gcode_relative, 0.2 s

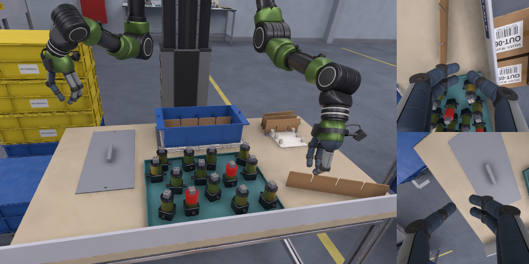R 343 -460 222, 0 0 -100, 45 89 0, 21, tips 0 -20 146, 12 18 146, -12 18 146. L 701 225 143, -7 3 -100, 93 -36 -8, 12, tips 0 15 145, 12 -14 146, -12 -14 146. Base. Camera 1150 -227 561, -83 21 -52, 22 98 5

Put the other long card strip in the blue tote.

T1 G91 G1 X0.3 Y-2.9 Z-1.3 A0.2 B0.0 C0.0 S21.6
T2 G91 G1 X0.3 Y-2.7 Z0.4 A0.2 B0.0 C0.0 S11.8
M100 (base) -1.5 13.8 -0.1
